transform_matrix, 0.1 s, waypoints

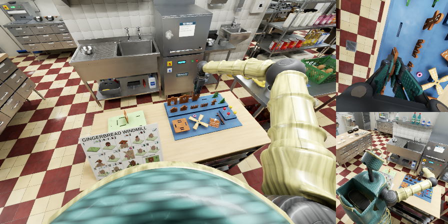R 914 -324 982, 0 0 -100, -99 -15 0, 6. Base. Head -5 50. Camera 127 -7 1672, 64 -5 -77, -8 -100 0
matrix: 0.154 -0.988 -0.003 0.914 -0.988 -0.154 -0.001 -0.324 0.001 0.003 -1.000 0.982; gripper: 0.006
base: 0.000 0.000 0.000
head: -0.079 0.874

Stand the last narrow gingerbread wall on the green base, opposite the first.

matrix: 0.164 -0.986 0.001 0.914 -0.986 -0.164 0.003 -0.324 -0.003 -0.002 -1.000 0.985; gripper: 0.000
base: 0.000 0.000 0.001
head: -0.070 0.871
